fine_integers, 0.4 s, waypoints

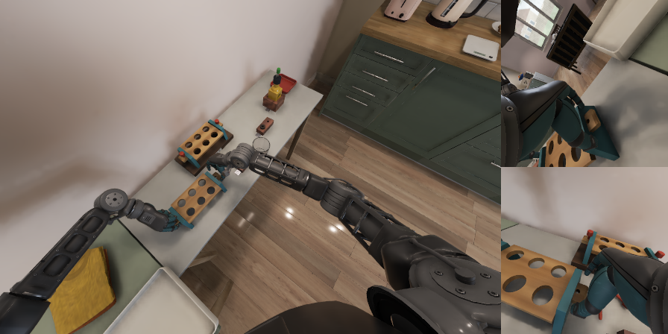R 557 11 947, -15 31 -94, 89 46 1, 43, tips 15 7 124, 15 86 125, 6 44 74, -10 41 66. L 434 237 946, 17 -30 -94, 88 47 1, 43, tips 15 -7 125, 15 -87 126, 6 -44 74, -10 -40 66. Base. Camera 217 -23 1654, 40 -16 -90, -38 -92 0
55715,1053,94722,-14678,-24237,-2713,4306,1548,681,12429,1520,8607,12525,593,4365,7382,-1029,4060,6573,43377,23694,94621,14577,24182,-2456,4311,1467,-721,12456,1505,-8704,12553,638,-4359,7394,-995,-3984,6604,0,0,0

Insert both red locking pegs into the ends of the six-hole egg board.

55827,787,95251,-14656,-24251,-2743,4275,1523,741,12430,1531,8662,12524,595,4368,7383,-1028,4060,6584,43263,23919,95155,14559,24202,-2471,4266,1447,-693,12455,1462,-8653,12551,572,-4367,7376,-998,-3989,6540,0,0,0
